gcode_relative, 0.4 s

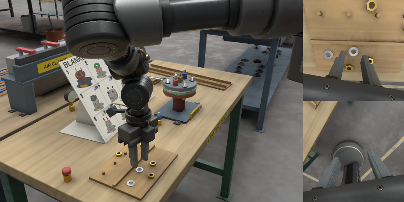R 427 -329 318, 0 0 -100, -27 -96 0, 57. L 360 443 46, -1 0 -100, 23 -97 0, 32. Base. Camera -202 807 541, 73 -53 -42, -59 -81 0

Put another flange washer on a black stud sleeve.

T2 G91 G1 X0.2 Y0.1 Z-1.1 A0.0 B0.0 C0.0 S31.4
